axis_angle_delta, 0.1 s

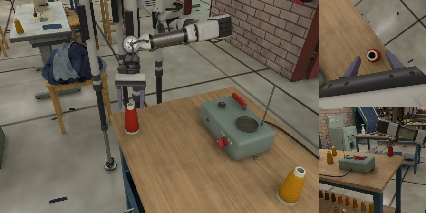R 294 -537 115, 18 -47 -86, -94 -35 0, 72. Camera 685 -1196 671, -31 74 -59, 92 39 0

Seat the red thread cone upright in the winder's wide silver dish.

position: 0.2 -0.7 -2.0; rotation: -0.50 0.00 0.87 0.1
